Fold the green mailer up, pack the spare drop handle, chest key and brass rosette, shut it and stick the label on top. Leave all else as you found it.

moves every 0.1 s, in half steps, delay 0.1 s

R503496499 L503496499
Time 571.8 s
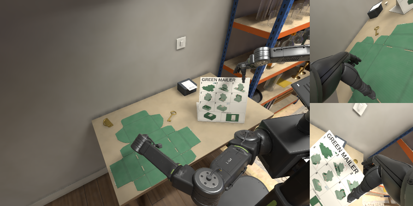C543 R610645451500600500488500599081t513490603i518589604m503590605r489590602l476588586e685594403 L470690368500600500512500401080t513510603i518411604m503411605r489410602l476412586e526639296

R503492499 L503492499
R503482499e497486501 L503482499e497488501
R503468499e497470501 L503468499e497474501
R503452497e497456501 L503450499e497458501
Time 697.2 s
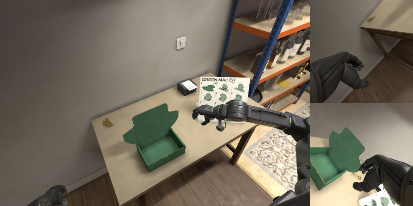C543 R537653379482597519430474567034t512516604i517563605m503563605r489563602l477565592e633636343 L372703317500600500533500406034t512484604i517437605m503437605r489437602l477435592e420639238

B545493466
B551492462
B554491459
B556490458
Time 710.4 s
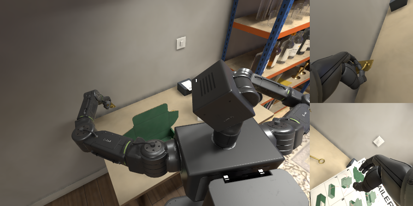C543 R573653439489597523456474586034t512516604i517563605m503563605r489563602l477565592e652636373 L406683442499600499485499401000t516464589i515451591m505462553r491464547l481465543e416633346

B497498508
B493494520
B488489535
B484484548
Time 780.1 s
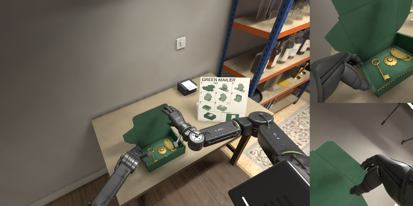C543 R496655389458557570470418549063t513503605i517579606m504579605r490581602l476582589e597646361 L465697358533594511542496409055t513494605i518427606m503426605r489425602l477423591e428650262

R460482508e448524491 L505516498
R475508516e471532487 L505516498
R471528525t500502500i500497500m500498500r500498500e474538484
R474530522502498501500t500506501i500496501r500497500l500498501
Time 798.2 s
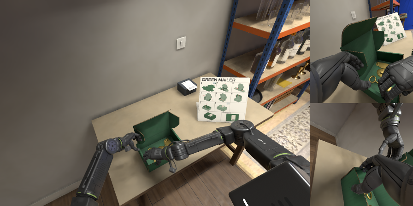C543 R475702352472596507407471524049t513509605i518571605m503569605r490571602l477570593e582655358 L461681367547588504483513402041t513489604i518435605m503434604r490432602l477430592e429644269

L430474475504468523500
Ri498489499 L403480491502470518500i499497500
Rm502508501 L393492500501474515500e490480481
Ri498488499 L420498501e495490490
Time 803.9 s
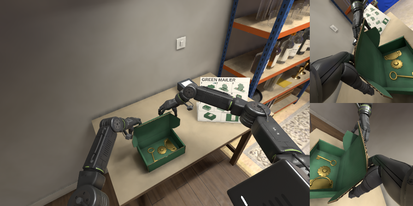C543 R502671404488599501401488503074t512497605i518583606m503583605r489582603l477583589e591633364 L458671381506599510447512416074t513503605i517417606m503415606r489418602l477418589e436633284

R504500474501528509500i500496500r500496500l500497501 L521500484506474496500t501473500i500514501m500508500
R504502474501528509500t501498500i500494500m500495500 L521502484508474497500t502474497i500513500m500507500
R504504472502526511500m500495500r500496500l500497502 L522504481510476495500i500512499m500506499r500501500l500501500
R508508469502524516500t501498500i500497500m500495500r500496500l500496502 L523508474516478493500t502484495i500511499m500505500r500504500l500503501
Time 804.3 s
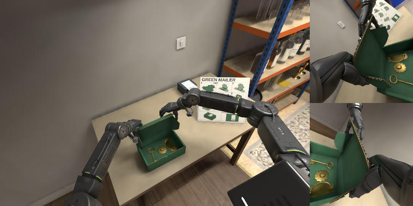C543 R502672399483598505404482522071t511494605i518578606m503578605r489578603l477579590e600633363 L461672378506598516463517409038t513479606i517432607m503425605r489421602l477420590e431633278

R516516459506514524500t501500500i500497500 L525514463523486492500t502482492i500519495m500518498r500509500l500508502
R522522453506506528500t502500500r500497500 L524520455527494491500t501487494i501519496m500519498r500514500l500513502e475528441
R519518462505500521500i500497500 L519518462520500493500t501494497i501514497m500514499r500517500l500517501
Rt502508502i500499500m500498500r500496500l500497500 Lt499500500i501509499m500504500r500517500l500517500
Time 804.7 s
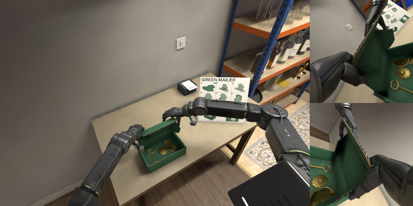C543 R504674394471595509409469527069t511494604i518576606m504574605r489575603l477576592e608636361 L465674373509595529470531410019t514472603i517439605m503441604r489432602l477430592e428636271

Rt501520502i500494500m500495499 Lt498503501i500506499m500499501
Rt502532501i500488500m500492499 Lt498503501i500505500m500498501
Rt502534499i499486500m500492499 Lt498502500i500504500
Rt502527497i499487498m500492499
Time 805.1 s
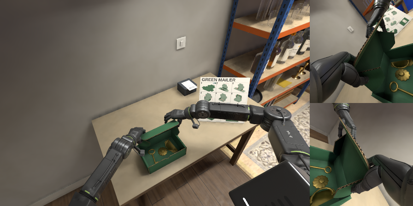C543 R505675392468594509410467527044t512511606i518567606m504568605r489571603l477573592e611637360 L466675372511594532470534411024t513478604i517439606m503442605r489446602l477444592e426637268

Rt502523492i500488497m500491498r500494500l500494500 Lt500499500m500499500
Rt500496498i501499500m500499501r500493500 Lt501499500i501504499
Rt499485498i501507500m500507502r500499500l500499500
Rt499476499i501514500m500513502r500507500l500506500 Lt501499500
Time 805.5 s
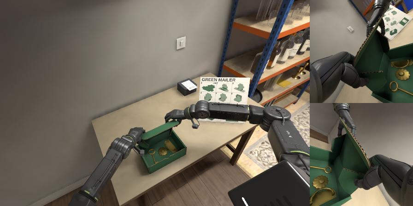C543 R505676392468594509410467527028t514521604i517562605m504561604r489566603l477567592e611638360 L465675372511594532470533411028t512480604i517439606m503441605r489446602l477444592e426637268

Rt499480498i501514499
R501498498t501486498i500506500
Rt501492499 Li500503500m500499500
Rt501497500m500501500 L501500498
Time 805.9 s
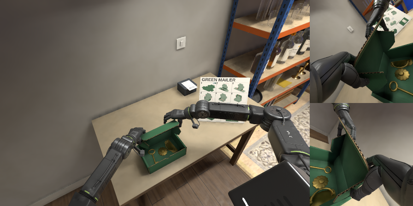C543 R505675392468594509410467527064t512497602i518575605m504573605r489573603l477574592e611637360 L465675372511594531470533411029t512481605i518439605m503441605r489446602l477444592e426637268

Rt501501501
Rt501505501
Rt502506501
Rt502507500 Lt501498500
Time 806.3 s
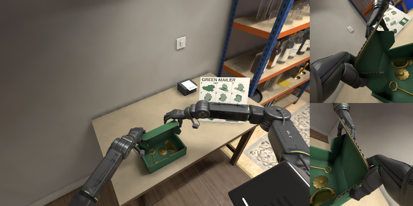C543 R505675392468594509409467527063t512498603i518574605m504573605r489574603l477574592e611637360 L466675372511594531470533411029t512481605i518439606m503440605r489446602l477444592e426637268

Rt501506500
hold
Rt500504500
hold
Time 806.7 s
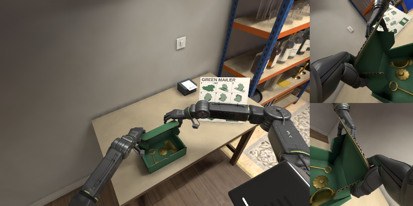C543 R505675392468594509410467527058t513503603i518574605m504574605r489574603l477574592e611638360 L465675372511594531470533411030t512482605i517439606m503440605r489446602l477444592e426637268

Rt500504500
hold
hold
Rt500503500
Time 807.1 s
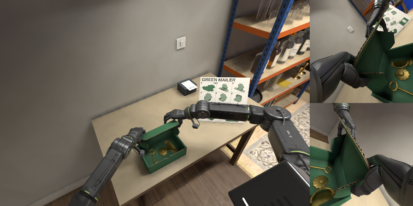C543 R505675392468594509410467527056t513505604i518574605m504574605r489574603l477574592e611638360 L465675372511594531470533411030t512482605i517439606m503440605r489446602l477444592e426637268

R501498496502500501500t500504500i500498500m500499500r500499500 Lt501498500i500503500
R508506486503502508500t500505501 L506510485507502498500t500499500i500501500
R515516472506504517500m500498500l500499500 L513520471515504495500t500501500i500499500
R523526462508502524500t500503501i500498500r500499500 L518530458520506493500t500501500m500499500r500499500l500499500
R525532456508500529500i500499500 L520536454523508492500t501500500i500501500
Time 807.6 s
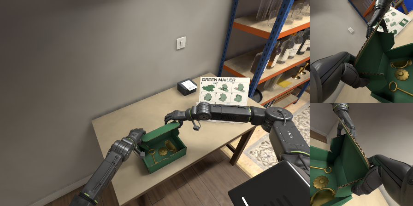C543 R506677391464593511411463527053t512507604i518572605m504573605r489573603l477574592e614639359 L466676370512593535470537412031t511482605i517437606m503440605r489446602l477444592e426639265

R526538461508494529500t501502500 L517542455525510490500t501500500i500501500m500499500
R524544464506488528500 L515546461528512489500t501502500i500499500m500497500r500497500l500497500
R518534477505488521500t502501500 L509536471521510491500t502509499i500493499m500491500r500491500l500487500
R509518487t502500500 Lt503513499i501489499m500489500r500486500l500485501
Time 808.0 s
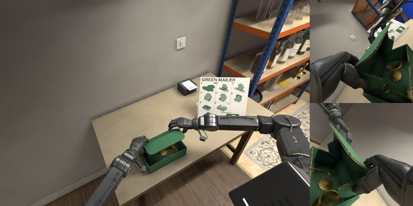C543 R510683384449585514418447523050t511509604i518571605m504572605r489572603l477573592e622646354 L469682363519586548468551420035t511484605i517435606m503439605r489445602l477443592e425646256

Lt503512499i501490499m500492500r500488500l501489500
Rt502499500 Lt502508499i501493499r500490500
Lt502504500i501497500l500497499
Ri500499500 Lt500499500i500502500r500499500l500498500
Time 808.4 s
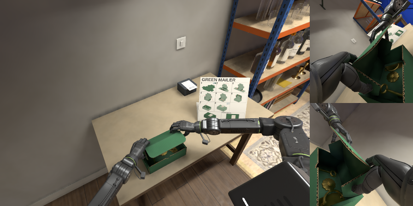C543 R511685383444582514420443519051t512508604i518572605m504572605r489572603l477573592e624646353 L470685362523583551467556424058t513497604i518424605m503428605r489431602l477429592e425647254

Lt500491501i500506501m500502500r500504500l500503500
Ri500498500 L504500500503504499500t500490501l500504500
L504504501508512497500t500494500m501500500r500501500l500501500
Rt502500500i500498500 L496506505511518494500t499500500i500502500m500498500r500496500l500495500e494386566
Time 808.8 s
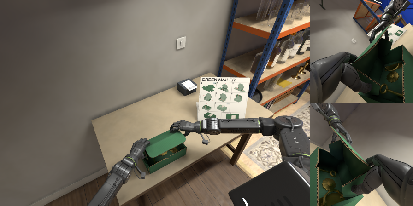C543 R511685383444582514420443519052t513508604i518572605m504572605r489572603l477573592e624646353 L470685362523583551467556424054t513494604i518425605m503430605r489431603l477431592e424646254

L484508507514522492500t500505500i500498500m500495500r500492500l500493499
Ri500501500 L481512505516528491500t500505500l500496499
Ri500500501 L483516504517534489500t500504500i500498500l500497499
Ri500499500 L486516503518534488500t500505500i500497500m500496500r500497499l500495498e522512549
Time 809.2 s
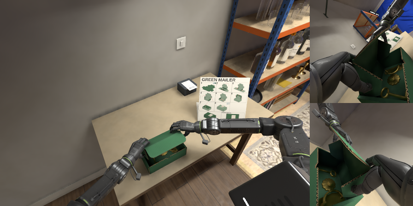C543 R511685383444582514420443519052t513507604i518572605m504572605r489572603l477573592e624645353 L469687363534577555461564434058t513496604i517425605m503426605r489425603l477426592e424629264

L491516501518528488500t500503500m500496500r500497500e520538538
L496516499515518489500t500504500i500496500m500495500r500495500l499495498e514548518
Rt501501501i500498500 L497512497514508491500i500497500l499495498e511544511
L499510497512502490500t500504500i501496500m500495500r500495500l499494498e510540508
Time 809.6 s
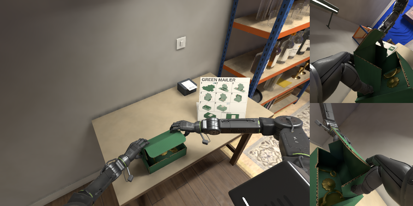C543 R511685383444582514420443520052t513507604i518572605m504572605r489572603l477573592e624645353 L467690364549568555455573449067t512500604i517419605m503421605r489421602l478423591e427632271

Rt500501501 L501510496513498488500m500497500
Rt500499500 L501510496513498488500t500505500i501497500m500495500r500495500l500495498
Rt500504500i500497500m500499500r500494500l500495500 L501510496512498490500i500497500
Rt500510499i500495500m500497499 Lt501505499i500498500
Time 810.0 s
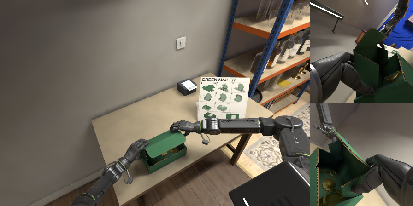C543 R511685383444582514420443519052t513507605i517572605m504572605r489572603l477573592e624645353 L467691364553560560460580455075t512503605i518414605m503417605r489416602l476417588e428637271

Rt501517498i500492500m500495499 Lt501507498
Rt502514498 Lt501509498i500502501
Rt502508499i500493499m500495500r500497499l500497500 Lt501510497i500503501
Rt501502500i500493499m500496500r500494499l500494500 Lt501511497i500503501
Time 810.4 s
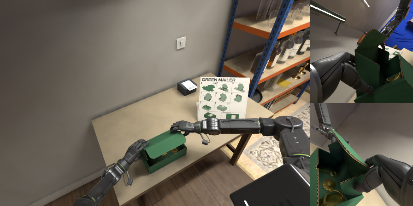C543 R511685382444582514420443519039t513516604i517568606m504567605r490567603l477568592e623645353 L466691363554557561462582457076t512501605i518411604m503414605r489414603l477416588e428639271

Rr500494500l500494500 L506510502t501512496i500503501
Rt500499500i500495500 L506510502503502499500t500507499i500504501m500501500r500502500l499500500
Ri500496500 L507512503501508498500t500508499
Rt500499500r500499500 L508512501500514500500t500501500i501500500r500504500l500502501
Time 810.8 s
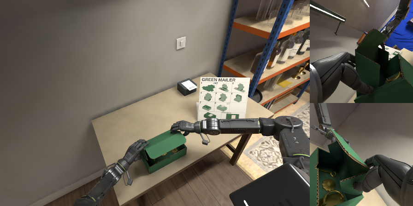C543 R511685382444582514420443519037t513515604i517567605m504564605r490561602l477562592e623646353 L466691363555557561462582457074t513502605i518414605m503414605r489414603l477416588e428639271

Ri500497500m500501501 L509514504500516500500t500496500i500501500m500502500r500504500l500502501
R507494503500498500500i500498500 L512514502500514500500t500489499i500504501m500503500
R518482505500494500500i500501500m500500499 L510508502500510500500t501489500i500507502m500504501
R531468510500490500500t500501500i500503500m500500499r500501500l500501500 Lt501491499i500509502m500504500r500502500l500501500
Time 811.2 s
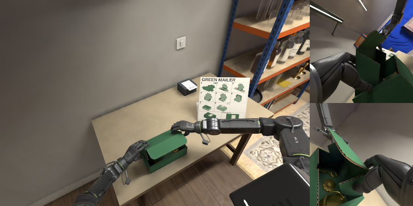C543 R511685383444582513420443519040t512512604i517565605m504564605r490560602l477562592e624645353 L467692363559559556457581460067t512495606i517414605m503417605r489419602l477419589e430639274

R542460514500490500500t500501500i500504500m500501499r500503500l500502500e496364522 Lt501495500i500509502r500504500l500503501
R553454518501490498500i500502500m500501500r500501500l500501500e499372508 Lt501498500i500506501
R563448514500488496500t501500500i500502500m500502500r500502500l500502500 Lt501499500i500505500m500502500r500504500l500502501
R563448503498490495500t500495500i500505500m500506501r500510500l500510500 Lt501501500i500504500m500501500
